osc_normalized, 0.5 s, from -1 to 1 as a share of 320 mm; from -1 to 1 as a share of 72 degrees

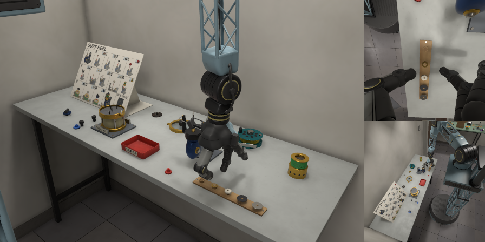R 453 -413 62, -1 1 -100, 100 -2 -1, 55, tips 0 -30 158, 30 125 157, 0 48 178, -30 123 158. Base. Camera -221 -830 619, 70 56 -44, 63 -78 0

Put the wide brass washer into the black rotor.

[0.001, -0.003, -0.006, -0.003, -0.003, 0.008, 0.24, 0.000, -0.020, 0.019, 0.000, -0.001, 0.004, 0.000, -0.009, 0.000, 0.000, 0.000, 0.000, 0.000, 0.000, 0.000]
